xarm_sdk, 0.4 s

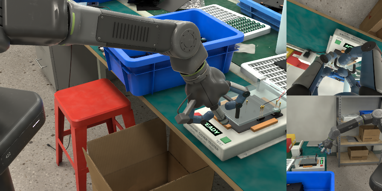R 612 162 856, 42 26 -87, -36 93 11, 7, tips 0 0 147, 23 0 109, 0 23 108, -23 0 109. Camera 648 -595 1382, -25 81 -53, 96 28 -2
arm.set_servo_cartesian([611.6, 161.8, 855.7, 173.1, 29.0, -162.2])
arm.set_gripper_position(42)
arm.move_thumb(0.0, -0.5, 146.8)
arm.move_index(23.1, 0.3, 108.8)
arm.move_middle(0.1, 23.0, 108.1)
arm.move_ring(-22.6, -0.1, 108.7)

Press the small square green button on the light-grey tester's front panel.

arm.set_servo_cartesian([614.2, 164.5, 849.0, 172.9, 30.0, -161.6])
arm.move_thumb(0.0, -0.3, 146.2)
arm.move_index(23.2, 0.3, 108.7)
arm.move_middle(0.0, 23.5, 108.8)
arm.move_ring(-22.7, -0.2, 108.6)
